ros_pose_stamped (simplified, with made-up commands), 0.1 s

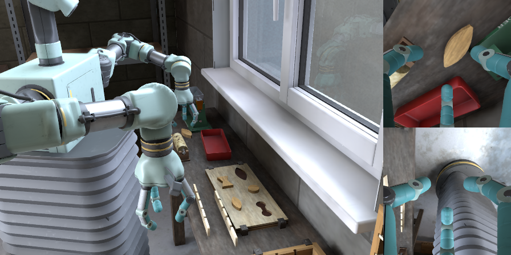R 403 -317 1001, 0 0 -100, -100 -7 0, 49, tips 0 -33 147, 28 16 147, -28 16 147. L 267 527 852, 0 0 -100, -15 99 0, 69, tips 0 42 146, 37 -21 146, -37 -21 146. Base. Camera 596 -927 1472, -18 90 -40, 98 18 -4
right_pose: {position: {x: 0.4035, y: -0.3168, z: 1.0013}, orientation: {x: 0.733, y: -0.680, z: -0.001, w: 0.000}}
right_gripper: {position: 0.0492}
right_thumb: {thumb_x: 0.0000, thumb_y: -0.0325, thumb_z: 0.1468}
right_index: {index_x: 0.0280, index_y: 0.0165, index_z: 0.1466}
right_middle: {middle_x: -0.0283, middle_y: 0.0164, middle_z: 0.1467}
left_pose: {position: {x: 0.2675, y: 0.5271, z: 0.8523}, orientation: {x: 0.073, y: -0.997, z: 0.002, w: 0.000}}
left_gripper: {position: 0.0687}
left_thumb: {thumb_x: 0.0000, thumb_y: 0.0421, thumb_z: 0.1464}
left_index: {index_x: 0.0366, index_y: -0.0214, index_z: 0.1463}
left_middle: {middle_x: -0.0367, middle_y: -0.0214, middle_z: 0.1463}
base: {forward: 0.0000, left: 0.0000, turn_left: 0.000}

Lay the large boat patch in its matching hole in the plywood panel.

right_pose: {position: {x: 0.4042, y: -0.3165, z: 1.0012}, orientation: {x: 0.733, y: -0.680, z: -0.002, w: 0.000}}
right_thumb: {thumb_x: 0.0000, thumb_y: -0.0320, thumb_z: 0.1468}
right_index: {index_x: 0.0281, index_y: 0.0164, index_z: 0.1465}
right_middle: {middle_x: -0.0282, middle_y: 0.0162, middle_z: 0.1467}
left_pose: {position: {x: 0.2737, y: 0.5453, z: 0.8302}, orientation: {x: 0.073, y: -0.997, z: 0.000, w: 0.001}}
left_gripper: {position: 0.0689}
left_thumb: {thumb_x: 0.0000, thumb_y: 0.0422, thumb_z: 0.1464}
left_index: {index_x: 0.0367, index_y: -0.0215, index_z: 0.1463}
left_middle: {middle_x: -0.0373, middle_y: -0.0219, middle_z: 0.1465}
base: {forward: -0.0001, left: 0.0001, turn_left: 0.000}
